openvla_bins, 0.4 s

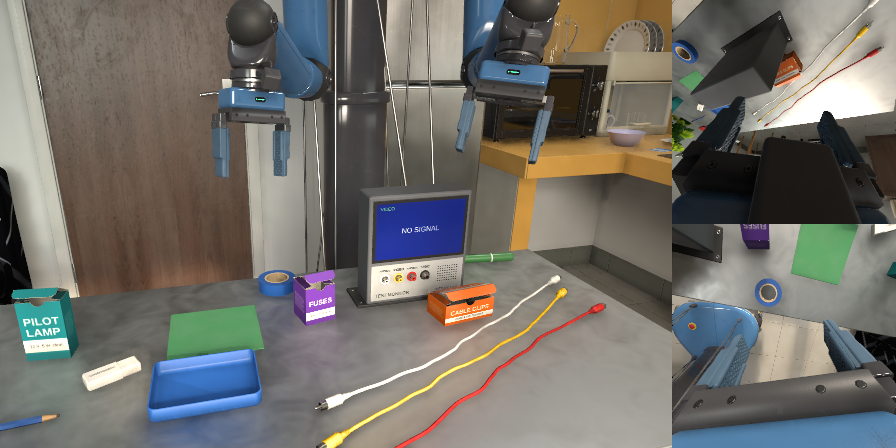R -135 -88 784, -3 99 16, -79 8 -61, 94. L 239 -112 726, -22 97 2, 92 22 -34, 94. Base. Camera 366, 0 -95 -32

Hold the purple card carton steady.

128 128 128 128 128 128 255 128 128 128 128 128 128 255 124 82 128
